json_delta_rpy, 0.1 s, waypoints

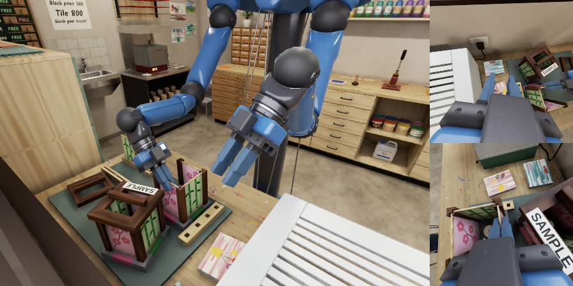R 648 10 156, 0 64 -77, 100 -1 -1, 6. L 702 244 339, 60 -23 -76, -36 -93 1, 28. Base. Camera 979 434 590, -69 -53 -49, -61 79 0

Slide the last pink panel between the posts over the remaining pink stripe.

{"right": {"position": {"x": -0.2, "y": -0.5, "z": 0.0}, "rotation": {"roll": 0.2, "pitch": -0.1, "yaw": -0.2}, "grip": 0.30}, "left": {"position": {"x": -0.4, "y": -0.4, "z": 0.0}, "rotation": {"roll": 0.0, "pitch": -0.2, "yaw": -0.8}}, "base": {"forward": -0.5, "left": 0.4, "turn_left": 0.0}}
